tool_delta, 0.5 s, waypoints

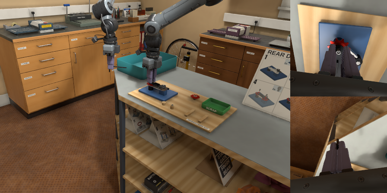R -162 417 1143, 0 100 0, 16 0 99, 4. L 51 469 1106, 0 100 0, 72 0 70, 16. Base. Camera 1409, 2 46 89, 100 -4 0

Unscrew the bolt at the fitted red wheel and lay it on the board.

R500499500500500500496 L500500499500500545492 B500500500
